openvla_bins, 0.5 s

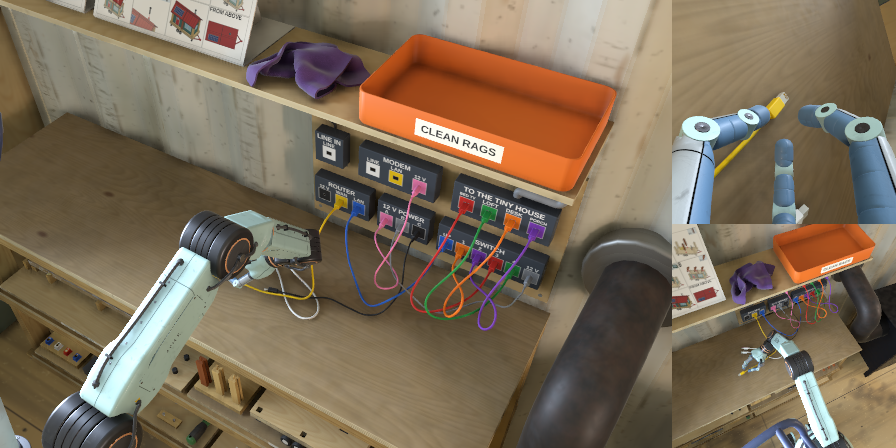R -263 106 1679, -77 21 60, 8 -90 42, 30, tips 0 -23 147, 20 11 147, -20 11 147. Base. Camera 1298, 0 -72 -70

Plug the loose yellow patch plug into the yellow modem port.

106 138 151 129 126 129 57 128 128 128 128 128 128 128 128 128 128 128 128
